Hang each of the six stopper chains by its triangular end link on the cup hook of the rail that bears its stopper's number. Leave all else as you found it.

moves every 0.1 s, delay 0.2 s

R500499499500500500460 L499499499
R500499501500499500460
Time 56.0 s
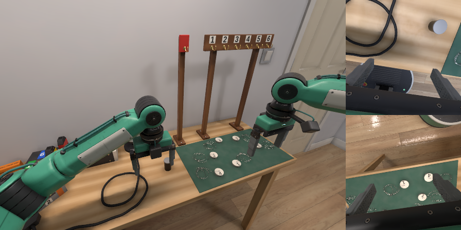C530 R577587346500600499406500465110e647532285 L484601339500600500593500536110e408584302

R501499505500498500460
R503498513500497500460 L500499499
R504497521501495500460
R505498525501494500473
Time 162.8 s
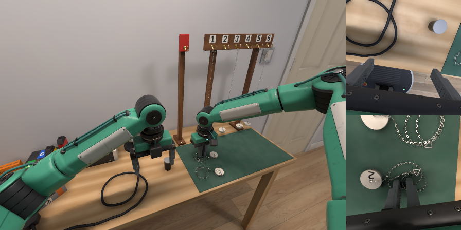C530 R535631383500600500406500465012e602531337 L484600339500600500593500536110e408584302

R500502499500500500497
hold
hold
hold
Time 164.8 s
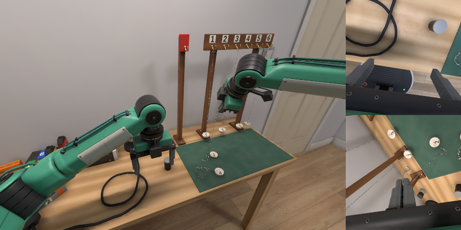C530 R548565382492579560491560420002e633525307 L484600339500600500593500536110e408584302

R500434509533496498500e508508492
R500433515532499502500e503504497
R499433519530500504500e500499500
R499435520528500504500
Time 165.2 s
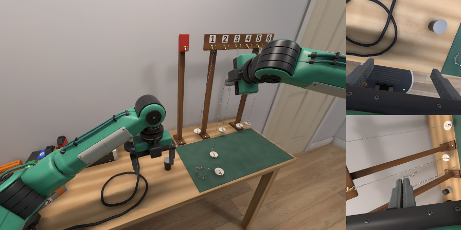C530 R550537386487543589506590457002e640532300 L484600339500600500593500536110e408584302

R499438521522500504500
R499444521515500503500
R499459521509500502500
R499475520
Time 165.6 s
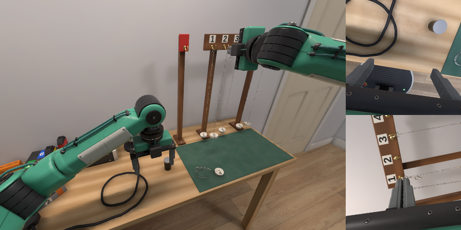C530 R551511395486509599501600491002e639529300 L484600339500600500593500536110e408584302

R500489520
R499496520e491495510
R499499519
R499499517
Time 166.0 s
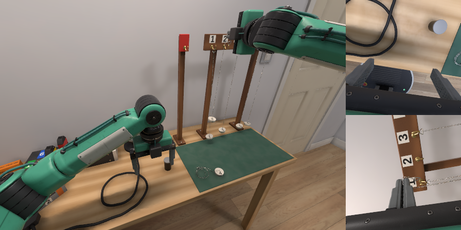C530 R551502404486504599500600496002e635523302 L484600339500600500593500536110e408584302

R499498510
R500498503
hold
hold
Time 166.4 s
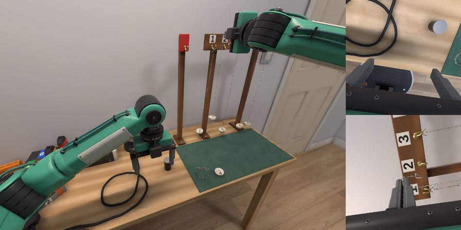C530 R551502410486504599500600496002e633522304 L484600339500600500593500536110e408584302

hold
hold
hold
R498499498
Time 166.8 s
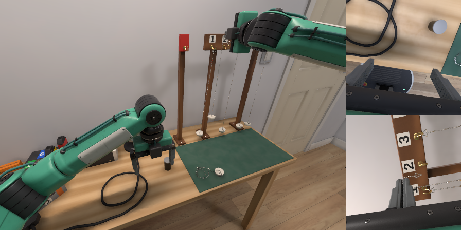C530 R551502410486504599500600496002e633522305 L484600339500600500593500536110e408584302

hold
hold
hold
hold
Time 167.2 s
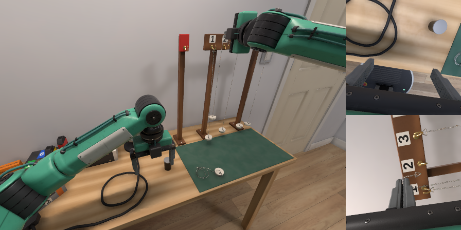C530 R551502410486504599500600496002e632522305 L484600339500600500593500536110e408584302

hold
hold
hold
hold
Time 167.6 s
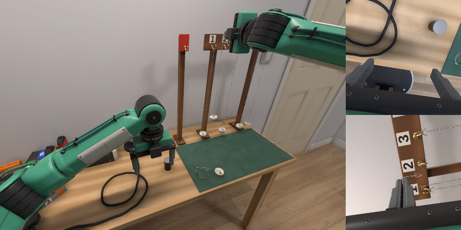C530 R551502410486504599500600496002e632522305 L484600339500600500593500536110e408584302

hold
hold
hold
hold
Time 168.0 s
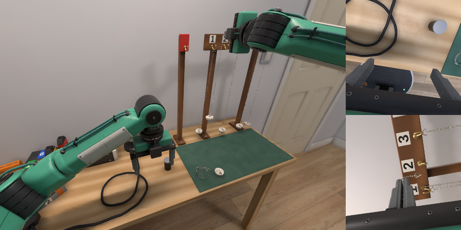C530 R551502410486504599500600496002e632522305 L484600339500600500593500536110e408584302

hold
hold
R500497503
R500494509
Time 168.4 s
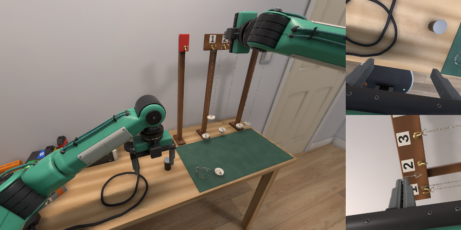C530 R551502410486504599500600496002e632522305 L484600339500600500593500536110e408584302

R500491515
R500490519
R498493519
R495496517
